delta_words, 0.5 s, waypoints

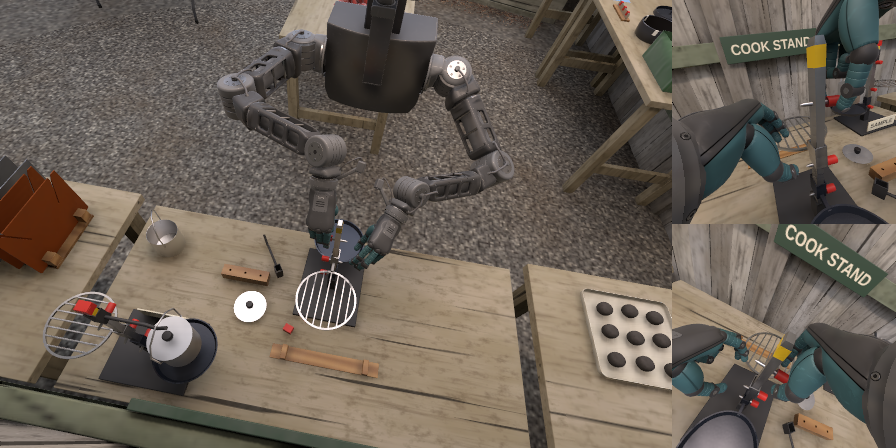R 31 750 438, 13 99 -2, -21 0 -98, 20, tips 15 23 124, 15 70 126, 6 44 72, -10 40 65. L 111 821 424, -53 83 -16, 18 30 94, 46, tips 15 -16 124, 23 -77 125, 6 -77 125, -10 -40 66. Base. Camera 1063, 6 84 54, 100 -7 0

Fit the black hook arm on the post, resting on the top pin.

R left 26 up 9 away 5 tipaway 0 close 1t500500500i500499500m500499502r500500500 L open 1t500500500i501500500m500500500r500500500 B500500500
